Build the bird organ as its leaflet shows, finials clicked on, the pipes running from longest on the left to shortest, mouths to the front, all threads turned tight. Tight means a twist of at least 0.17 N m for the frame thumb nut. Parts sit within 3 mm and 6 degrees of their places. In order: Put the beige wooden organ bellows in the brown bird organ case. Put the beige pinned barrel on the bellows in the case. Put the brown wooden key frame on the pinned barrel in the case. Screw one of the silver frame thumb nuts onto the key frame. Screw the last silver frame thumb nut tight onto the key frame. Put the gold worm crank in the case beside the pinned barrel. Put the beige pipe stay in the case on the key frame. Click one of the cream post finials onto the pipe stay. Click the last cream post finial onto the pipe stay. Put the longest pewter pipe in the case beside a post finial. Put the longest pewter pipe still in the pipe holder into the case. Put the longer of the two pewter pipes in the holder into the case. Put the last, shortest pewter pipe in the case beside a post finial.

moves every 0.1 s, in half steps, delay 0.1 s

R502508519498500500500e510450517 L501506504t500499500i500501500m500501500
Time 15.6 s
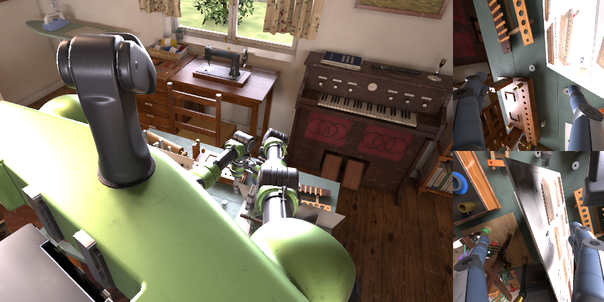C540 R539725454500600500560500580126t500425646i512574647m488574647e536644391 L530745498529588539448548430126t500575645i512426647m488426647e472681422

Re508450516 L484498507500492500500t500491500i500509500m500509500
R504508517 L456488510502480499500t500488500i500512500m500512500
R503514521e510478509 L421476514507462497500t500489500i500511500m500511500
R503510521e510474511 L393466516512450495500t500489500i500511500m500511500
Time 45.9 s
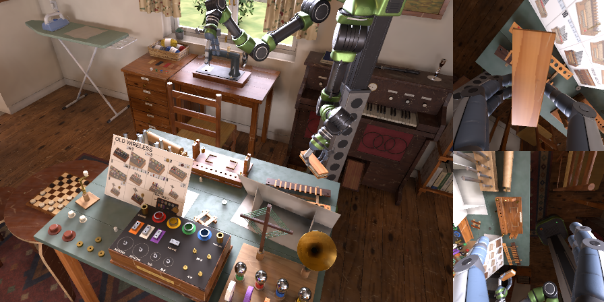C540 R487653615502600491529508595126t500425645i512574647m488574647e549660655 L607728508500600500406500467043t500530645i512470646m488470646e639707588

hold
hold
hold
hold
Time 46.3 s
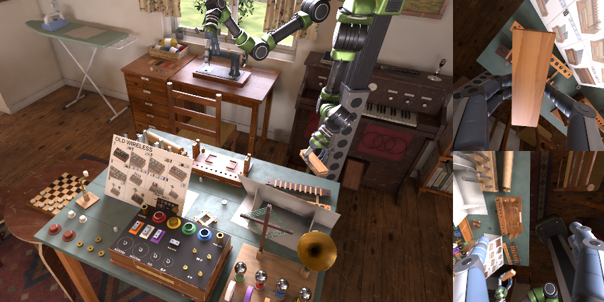C540 R487653617502599490529509595126t500425645i512574647m488574647e548660655 L607727509500600500405500467043t500530645i512470646m488470646e638707588

hold
hold
hold
hold
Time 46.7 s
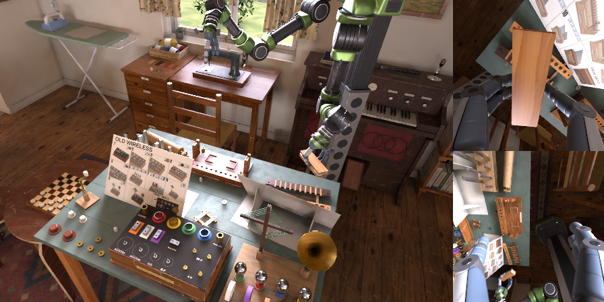C540 R486653616502599490529509595126t500425645i512574647m488574647e548660655 L607727509500600500405500467043t500530645i512470646m488470646e638707588

hold
hold
hold
R497504497 L499502498 B501500501
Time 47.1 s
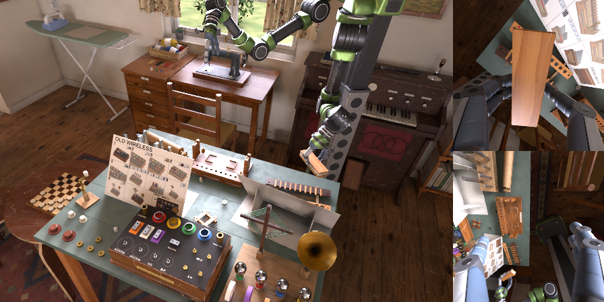C540 R487653616502599490529509595126t500425645i512574647m488574647e548660655 L607727509500600500405500467043t500530645i512470646m488470646e638707588

B505500508
B513501521
Lt500483496i500517495m500517495 B522501534
B530502546
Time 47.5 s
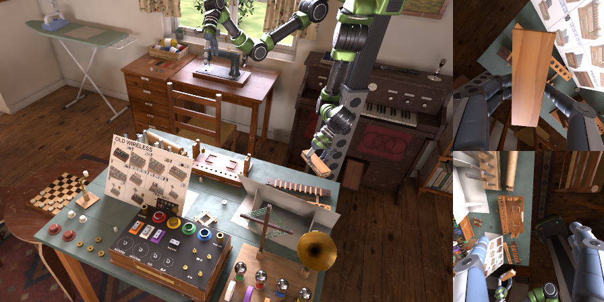C540 R484653607502599490524509597126t500425645i512574647m488574647e542660649 L610727507500600500407499462043t500530645i512470646m488470646e636707587

B537503556
B543504565
B547504571
B549504575
